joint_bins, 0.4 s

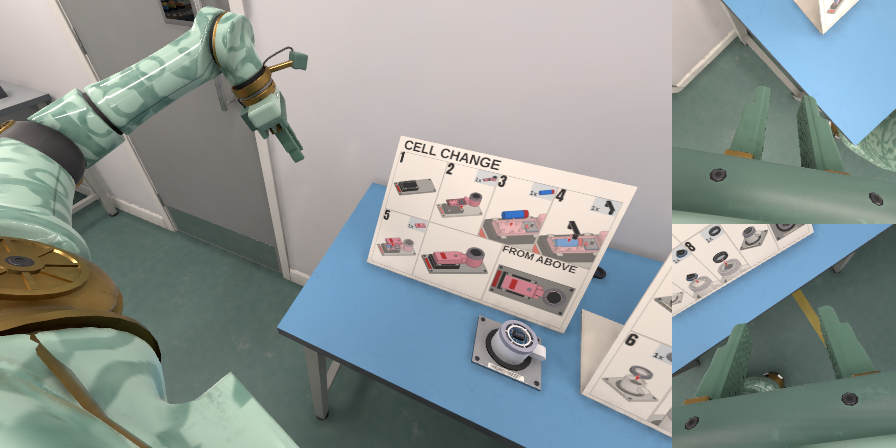R joints 134 93 -103 118 -129 107 -3, 425 -473 350, 45 -5 -89, -12 -99 0, 54. L joints 52 76 -28 96 -119 103 -59, 486 449 276, 32 -27 -91, -65 -76 0, 24. Torso joints 325. Base. Head 40 44. Camera 134 52 585, 55 46 -69, 64 -77 0

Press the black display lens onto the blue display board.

128 128 128 128 128 128 128 125 128 128 128 128 129 128 128 55 128 147 105 146 128 128
